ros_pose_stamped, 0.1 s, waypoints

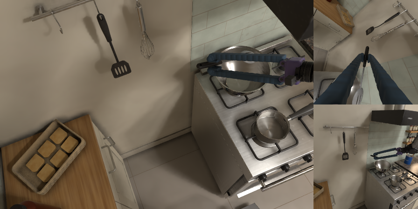R 794 -63 1233, 70 57 -43, 62 -20 76, 19. Camera 297 285 2076, 45 -8 -89, -36 -93 -10
pose: {position: {x: 0.7939, y: -0.0630, z: 1.2329}, orientation: {x: 0.566, y: 0.627, z: 0.529, w: 0.081}}
gripper: {position: 0.0185}

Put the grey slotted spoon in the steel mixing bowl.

pose: {position: {x: 0.8005, y: -0.0800, z: 1.2296}, orientation: {x: 0.550, y: 0.627, z: 0.545, w: 0.086}}
gripper: {position: 0.0000}
